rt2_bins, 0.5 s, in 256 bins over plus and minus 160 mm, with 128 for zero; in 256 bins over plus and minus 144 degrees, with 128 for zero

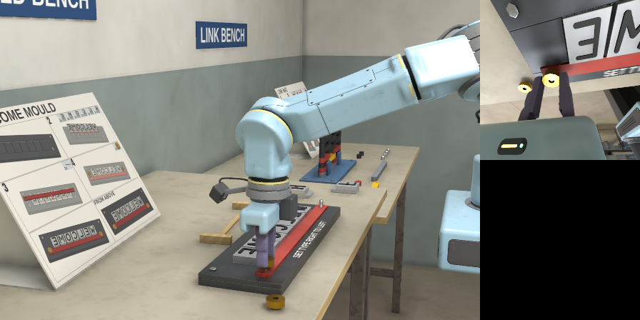R 429 459 50, 0 0 -100, 1 -100 0, 25. Camera 148 1358 383, 34 -92 -19, -94 -34 0

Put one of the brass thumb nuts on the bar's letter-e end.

0 128 127 130 128 128 124 199
